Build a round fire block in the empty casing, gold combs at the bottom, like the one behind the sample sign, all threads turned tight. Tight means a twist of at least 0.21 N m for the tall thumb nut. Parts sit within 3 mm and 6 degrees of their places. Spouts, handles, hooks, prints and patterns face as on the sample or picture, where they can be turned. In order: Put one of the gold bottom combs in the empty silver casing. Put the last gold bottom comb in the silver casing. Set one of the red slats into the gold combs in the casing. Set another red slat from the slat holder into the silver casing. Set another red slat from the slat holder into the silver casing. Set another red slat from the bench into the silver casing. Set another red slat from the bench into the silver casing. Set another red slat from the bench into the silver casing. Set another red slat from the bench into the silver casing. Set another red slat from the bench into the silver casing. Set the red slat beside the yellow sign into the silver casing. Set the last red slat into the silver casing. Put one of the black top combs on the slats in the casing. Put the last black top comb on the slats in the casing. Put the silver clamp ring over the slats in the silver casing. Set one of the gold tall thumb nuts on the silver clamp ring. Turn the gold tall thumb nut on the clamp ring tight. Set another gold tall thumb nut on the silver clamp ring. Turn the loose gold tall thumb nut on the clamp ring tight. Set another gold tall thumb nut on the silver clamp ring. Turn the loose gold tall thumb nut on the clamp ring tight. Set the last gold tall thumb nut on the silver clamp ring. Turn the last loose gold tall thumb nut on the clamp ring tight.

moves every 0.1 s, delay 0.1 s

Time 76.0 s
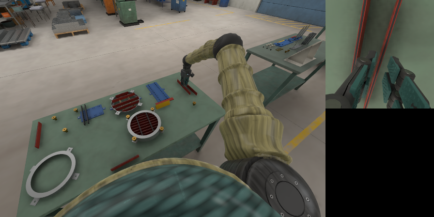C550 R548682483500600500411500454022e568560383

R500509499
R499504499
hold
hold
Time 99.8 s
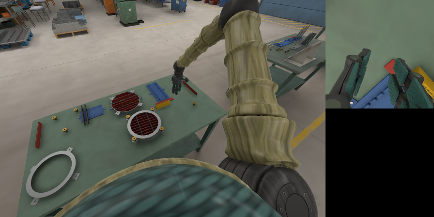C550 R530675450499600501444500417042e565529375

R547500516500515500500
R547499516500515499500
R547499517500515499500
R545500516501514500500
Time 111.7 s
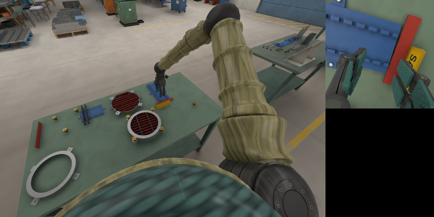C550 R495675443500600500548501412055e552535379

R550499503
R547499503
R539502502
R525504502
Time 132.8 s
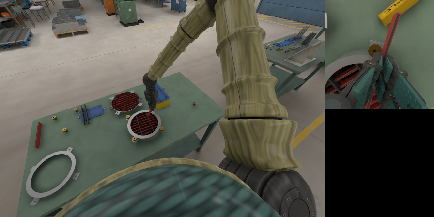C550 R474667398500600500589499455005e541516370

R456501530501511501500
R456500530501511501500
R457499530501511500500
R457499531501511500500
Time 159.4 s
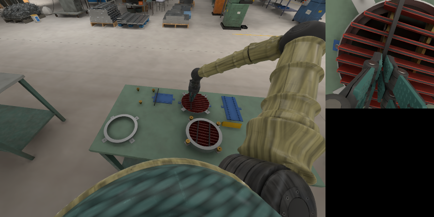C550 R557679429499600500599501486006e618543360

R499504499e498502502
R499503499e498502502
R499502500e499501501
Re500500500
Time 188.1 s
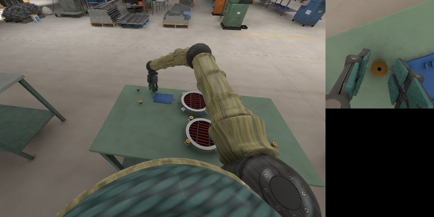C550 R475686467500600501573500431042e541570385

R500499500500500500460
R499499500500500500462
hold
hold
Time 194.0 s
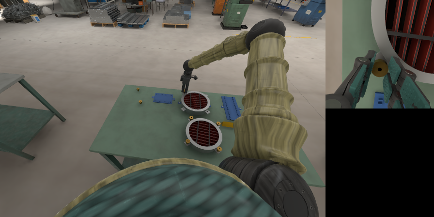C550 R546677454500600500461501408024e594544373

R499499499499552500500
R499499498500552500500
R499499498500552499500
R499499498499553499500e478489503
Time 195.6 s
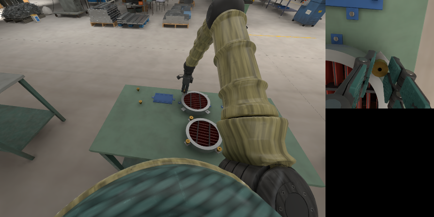C550 R546677454499600501553500584024e548528376

R499499498499552499500e469502500
R499499499499552500500
R499499498499545500500
R499499498500534499510e466506499
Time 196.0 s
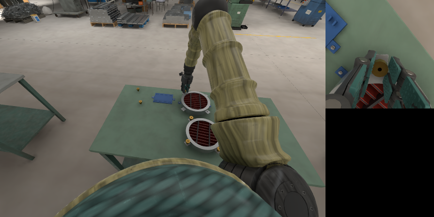C550 R546677454499600501597501525024e535529376

R499499499500520499500
hold
hold
R501500499499498500500
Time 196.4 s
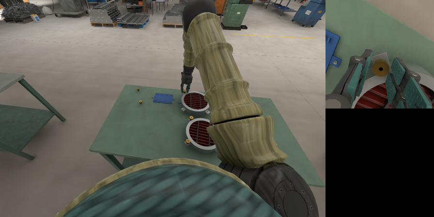C550 R546677455500600501600500507035e530530376

R500500499499488500500
R499500499500475500500
R499499499500462500500
R500499500500452501500
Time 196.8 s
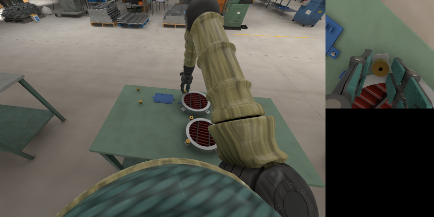C550 R546677454500600500594500534035e532529376

R500499500500448501500
R500500500500448500500
R499500499500448500500
R499499499500448501500e533501500
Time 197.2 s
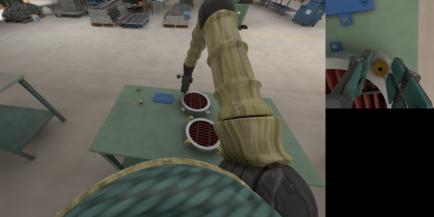C550 R546677454500600500533500594035e547528376

R500499500500448501500
R500499500500448501500
R499500499500448500500e531504499
R499500499500448500500
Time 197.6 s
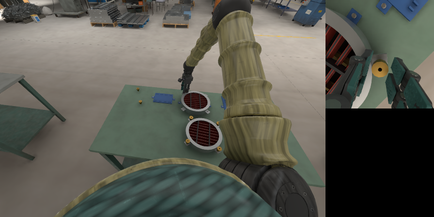C550 R546677454500600500455500589035e560529376

R500499499500449501500
R500499499500448501500
R500500499500447500500e528510498
R499500500500448500500
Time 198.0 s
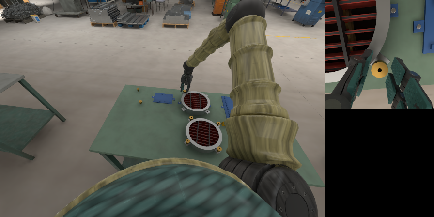C550 R546677454500600499408500540035e570532376

R500500500500448500500
R500499500500448500500
R499499499500448500500e526513497
R499499499500448501500
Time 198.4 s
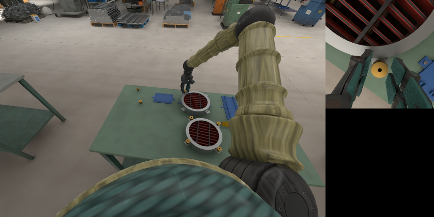C550 R546677454501600500407501462035e580536375

R500500499499448501500
R500500500500449500500
R499500500500448500500e518513497
R499499499500447500500
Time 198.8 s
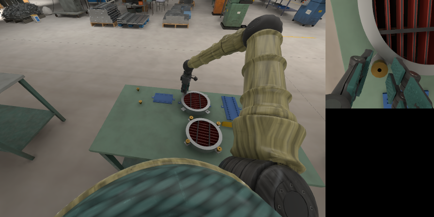C550 R546677454501600500472500404035e592543373

R500499499500448501500
R500499499500448501500e516513497
R499500500500447500500
R499499500500447500500
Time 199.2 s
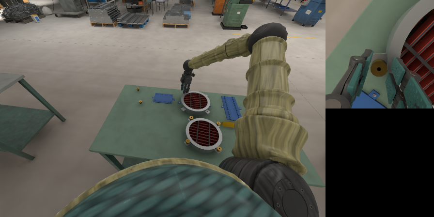C550 R546677454500600500540500408035e597547372

R499499499500448500500e513512497
R500499499500449501500
R500500500500448501500
R500500500500449500500e508510498
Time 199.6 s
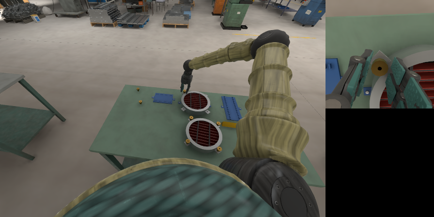C550 R546677454500600501594500465035e603552371

R499499499500456500500
R499499499500466500500
R499499499500480500500
R500500499500493500500
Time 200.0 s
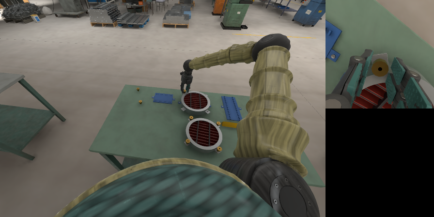C550 R546677454500600501597500524035e605555371

hold
R499499500500500500487
R499499500
hold
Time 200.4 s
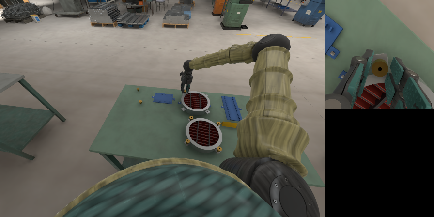C550 R546677454500600500596500527025e605556371

hold
hold
R500500499500500500496
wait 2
R499500499500514500500e500500500
R499500499500529500500
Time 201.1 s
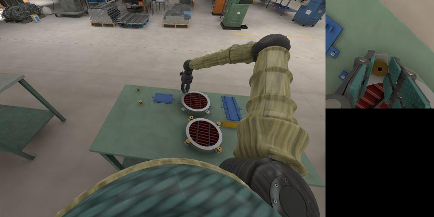C550 R546677454500600501598500519025e605556371

R499500499500540500500
R499500499500548500500e493492502
R499500499500551499500
R499500499500552499500e491491502
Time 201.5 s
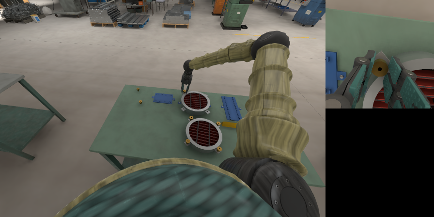C550 R546677454500600501588500452025e602552371

R500500499500553500500
R500500499500553500500
R500500499500552499500
R499500499500553499500e485489504
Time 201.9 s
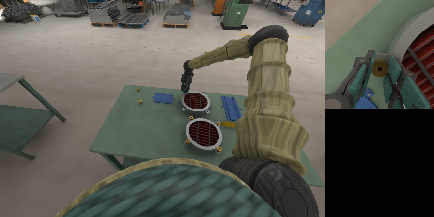C550 R546677454500600501536501407025e599549372

R499500499500553499500
R500500499500553499500
R500500499500552499500e483488503
R499500499500552499500
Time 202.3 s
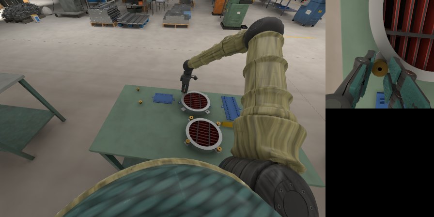C550 R546677455500600500458500409025e592543373

R500500498500552500500
R499500498500553500500
R499500498499553499500e477488503
R499500498499553499500
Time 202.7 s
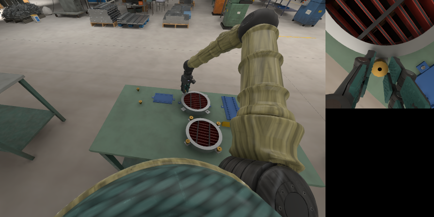C550 R546677455500600500406500467025e584538374

R499500498499553499500
R499500498499552499500e474491503
R499500498500552499500
R499500498500553499500
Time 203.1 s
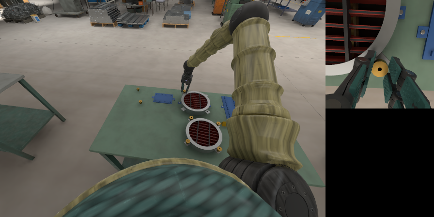C550 R546677455499600500411499545025e574533375

R499499498499552499500
R499499498499552499500e472494502
R499499498499553499500
R499499498499552500500
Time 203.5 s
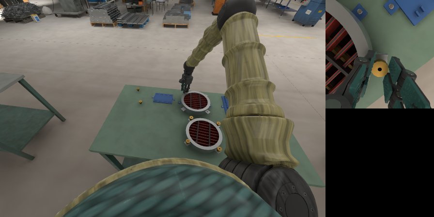C550 R546677454499600500470500595025e562530376

R499499498499552499500
R498499498499553499500
R498499498500552499500e469499500
R499499498500552499500
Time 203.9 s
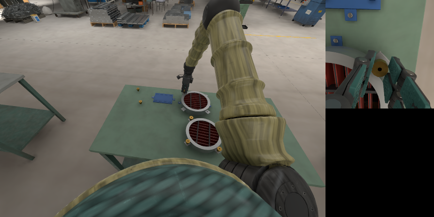C550 R546677454499600500548500588025e548528376

R499499498500552499500
R499499499499551499500
R499499499499544499500
R499499499500533499510e469506498
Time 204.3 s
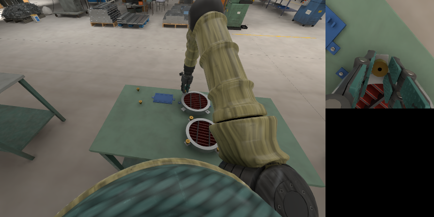C550 R546677454499600500597501522025e532530376

R499499499500519499500
hold
R499500499
R500500499500497500500
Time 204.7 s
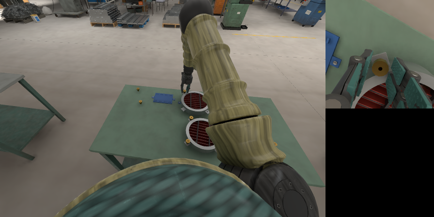C550 R546677454500600500600500506035e527531376

R500500500500486500500
R499499500500473500500
R499499499500461500500
R500500499500452500500
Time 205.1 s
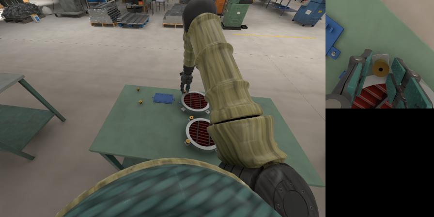C550 R546677454500600500591500542035e532530376

R500500500500448501500
R500499500500448501500
R500499499500448500500
R500499499500447500500e533499500
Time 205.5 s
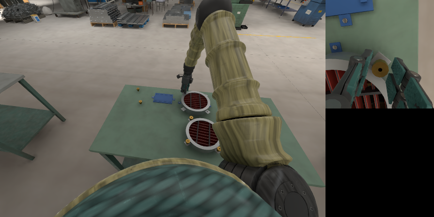C550 R546677454499600500543500590035e542528376

R499499500500447501500
R500499500500448501500
R500500499500448501500
R499500499500448500500
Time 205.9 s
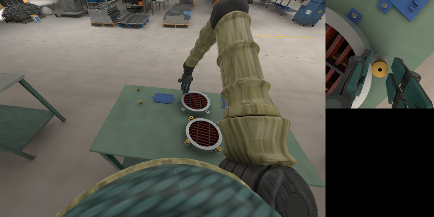C550 R546677454499600500455500589035e558529376

R499499499500448500500e530507499
R500499499500448500500
R501500500500448501500
R500500500499448501500
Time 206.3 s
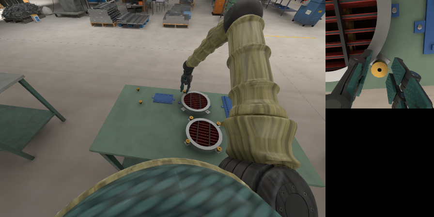C550 R546677454500600499404500529035e571532376

R499500499500448500500e527511498
R499499499500448500500
R500499499500448501500
R500499500500449501500
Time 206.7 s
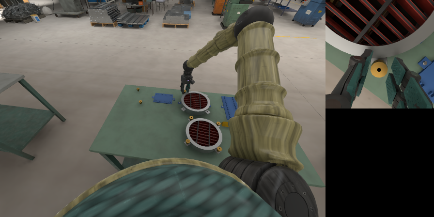C550 R546677454501600499412500452035e582537375

R499500499500448500500e522513497
R499500499500448500500
R500500499500448501500
R500499500500447501500
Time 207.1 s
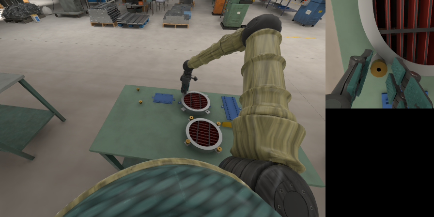C550 R546677454501600500464500407035e589541374

R499499500500448500500e518513496
R499499500500448500500
R500500499500447500500
R499499500500448501500
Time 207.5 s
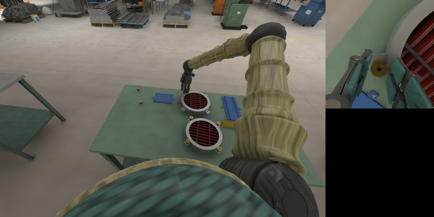C550 R546677454501600500550500414035e598548372

R499499499500448501500e514513497
R499500499500448500500
R500500500500448500500
R499499500500449501500e511511497
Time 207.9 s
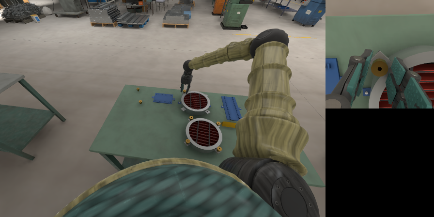C550 R546677454500600501597500476035e602553371

R500499499500456501500
R500499499500467500500
R499499499500481500500
hold
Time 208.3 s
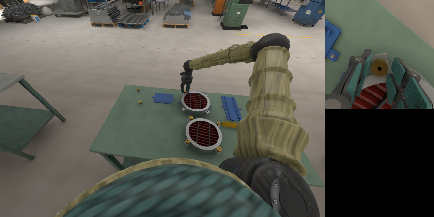C550 R546677454500600500596500526035e605556371

hold
R500500500500501500487
hold
hold
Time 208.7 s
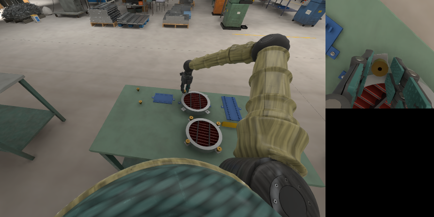C550 R546678454499600500596501526025e605556371

hold
hold
R499499499500500500496
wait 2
R499499499500513500500e500500500
R499499499500528500500
R499499499500540499500
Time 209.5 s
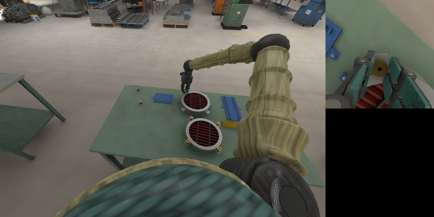C550 R546678454499600500599501512025e604555371

R499499499500548499500e492491502
R499499499500552499500
R500499499500552499500
R500499499500553499500e488489503
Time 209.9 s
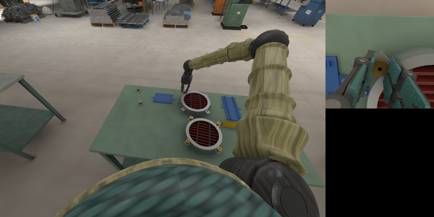C550 R546678454500600500583500444025e600550372

R499499499500553499500
R500499499500553499500e487489503
R500499499500552499500
R500499499500552499500
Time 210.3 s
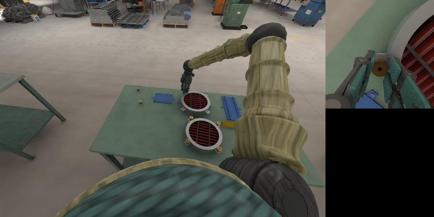C550 R546678454500600500526500403025e596547373

R500499499500552499500e483488503
R500499499500553499500
R500499498500553499500
R499499498500552499500e480488503
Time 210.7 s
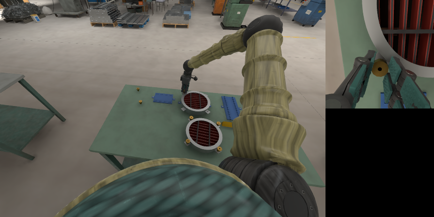C550 R546677455500600500449500414025e589541374

R499499498499553499500
R500499498500553500500
R499499498500553499500
R499499498499553499500
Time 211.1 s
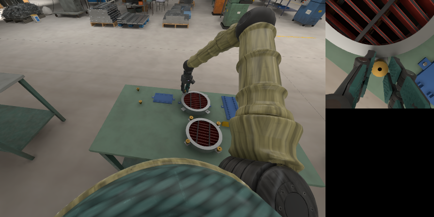C550 R546677455500600500401500486025e577535375

R499499498499552499500e474491503
R499499498500553499500
R499499498500552499500
R499499498500552499500
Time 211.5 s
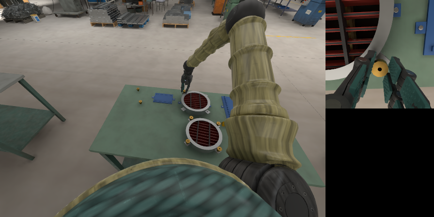C550 R546678454499600500416500554025e568532376

R499499498500552499500e471494501
R499499498499552499500
R499499498499553500500
R499499498499552499500
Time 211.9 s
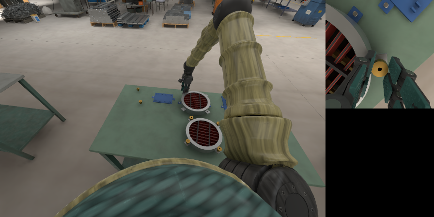C550 R546677454499600500480500598025e556529376

R499499498499552499500e468500501
R498499498500553499500
R499499498500553499500
R499499499500552499500e468504500
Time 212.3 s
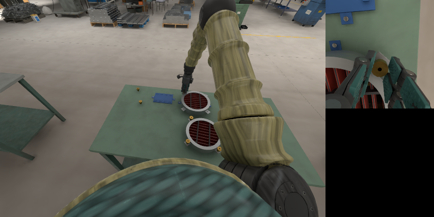C550 R546677454499600500557500582025e543528376

R499499499499551499500
R499499499499543499500
R499499499500533499510
R499499499500519499500e481505499
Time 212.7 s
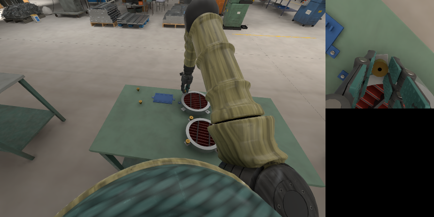C550 R546678454499600500599501517025e528531375

hold
R499500499
R500500499500498500500
R500500499500486500500
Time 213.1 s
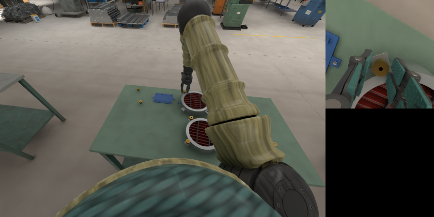C550 R546678454500600500600500506035e526532375

R500499500500473500500
R500499500500460500500
R500500499500451501500
R500500499500447501500
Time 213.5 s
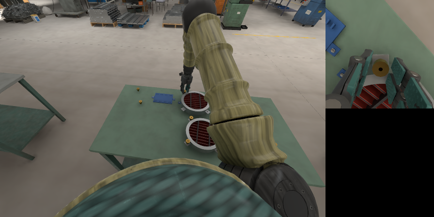C550 R546677454500600500591500542035e531530376

R500499500500447501500e534496501
R499499500500447500500
R499499499500447500500
R499499499500447501500e533500499
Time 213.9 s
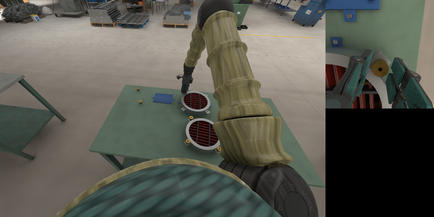C550 R546678454500600500532500595035e545529376

R500499500500447501500
R501500500500447501500
R500500499500447500500e533506499
R499499499500447500500
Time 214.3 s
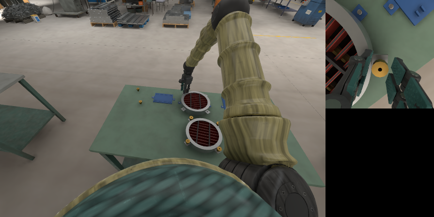C550 R546678454500600499444500583035e562530376

R499499499500447501500
R500500499500447501500
R500500499500447500500
R499500500500447500500
